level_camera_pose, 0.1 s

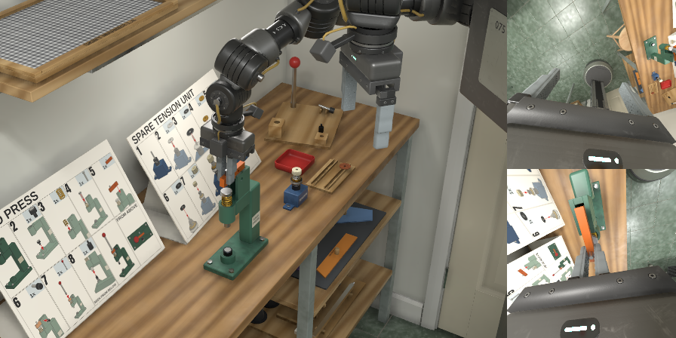R -59 937 1425, -5 100 3, 85 5 -52, 11. L 167 572 1024, 0 100 0, -29 0 96, 110. Camera 1189, 0 54 84, 100 0 0
R485734606495600503585505448011 L542643506500600500471500596110

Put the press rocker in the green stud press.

R485735607500600501585500448000
